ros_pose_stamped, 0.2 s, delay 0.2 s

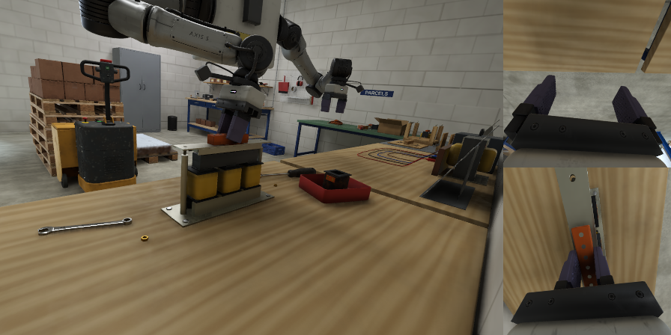R 489 -293 165, 5 -31 -95, -99 -16 0, 24. L 249 373 228, 0 0 -100, 0 -100 0, 94. Base. Camera 962 -583 252, -77 58 -27, 58 81 10
right_pose: {position: {x: 0.4894, y: -0.2927, z: 0.1652}, orientation: {x: 0.753, y: -0.639, z: 0.120, w: 0.101}}
right_gripper: {position: 0.0237}
left_pose: {position: {x: 0.2492, y: 0.3735, z: 0.2277}, orientation: {x: 1.000, y: 0.000, z: -0.001, w: 0.000}}
left_gripper: {position: 0.0940}
base: {forward: 0.0000, left: 0.0000, turn_left: 0.000}

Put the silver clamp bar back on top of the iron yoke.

right_pose: {position: {x: 0.4897, y: -0.2924, z: 0.1582}, orientation: {x: 0.753, y: -0.639, z: 0.120, w: 0.101}}
right_gripper: {position: 0.0001}
left_pose: {position: {x: 0.2494, y: 0.3734, z: 0.2278}, orientation: {x: 1.000, y: 0.000, z: 0.000, w: 0.000}}
base: {forward: 0.0001, left: 0.0000, turn_left: 0.000}
